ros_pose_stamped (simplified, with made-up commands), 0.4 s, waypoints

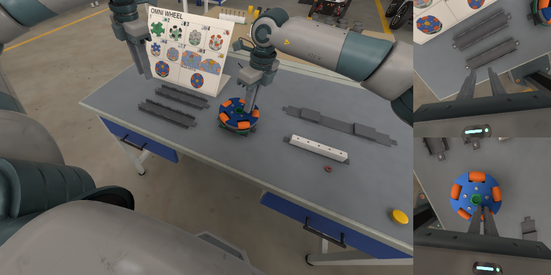R 599 105 97, 0 0 -100, 92 -40 0, 8. L 510 475 183, 0 0 -100, -30 -95 0, 35. Base. Camera 122 36 524, 54 27 -80, 45 -89 0
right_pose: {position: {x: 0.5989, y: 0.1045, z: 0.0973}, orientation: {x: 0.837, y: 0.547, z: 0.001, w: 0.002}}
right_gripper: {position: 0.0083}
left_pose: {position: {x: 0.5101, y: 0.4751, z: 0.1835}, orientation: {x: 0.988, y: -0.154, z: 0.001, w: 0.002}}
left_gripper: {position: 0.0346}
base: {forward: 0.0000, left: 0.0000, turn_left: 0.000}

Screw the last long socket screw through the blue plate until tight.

right_pose: {position: {x: 0.5982, y: 0.1048, z: 0.0954}, orientation: {x: 0.986, y: 0.165, z: 0.001, w: 0.001}}
right_gripper: {position: 0.0000}
left_pose: {position: {x: 0.5099, y: 0.4752, z: 0.1835}, orientation: {x: 0.988, y: -0.153, z: 0.000, w: 0.009}}
base: {forward: -0.0009, left: 0.0000, turn_left: 0.000}
